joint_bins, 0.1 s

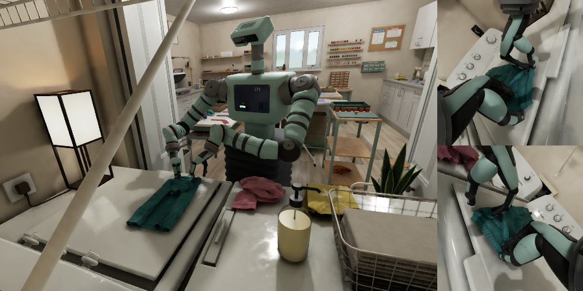R joints 23 39 -25 110 69 -76 19, 457 -163 27, 6 6 -100, 73 67 9, 0, tips 13 27 105, 18 39 104, 5 37 104. L joints 50 14 -64 103 43 -104 100, 417 -75 36, 9 -3 -100, -96 27 -10, 35, tips 12 -15 104, 18 -63 105, 3 -63 105. Torso joints 344. Base. Camera 1013 470 470, -76 -55 -35, -57 82 -6

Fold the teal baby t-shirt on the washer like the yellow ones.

128 128 128 128 128 128 128 0 128 128 128 128 128 128 128 128 128 127 128 127 129 125 128 129 110 128 128 128 128 128 128 128 128 128 128 128 128 128
